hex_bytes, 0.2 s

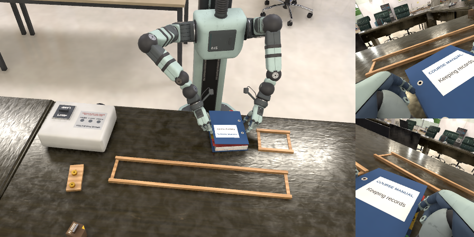R 162 1120 1062, 52 86 2, 3 0 -100, 35, tips 8 6 104, 10 72 105, 5 37 61, -8 34 54. L 319 1121 1072, -52 85 -3, -7 0 100, 35, tips 8 -7 105, 10 -73 105, 5 -37 62, -8 -34 54. Base. Camera 1170, 0 71 71, 100 0 0

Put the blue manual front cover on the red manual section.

7F880481980080080098B8008008008008008008008008008008008007EF7F6817800800800973800800800800800800800800800800800800800800800
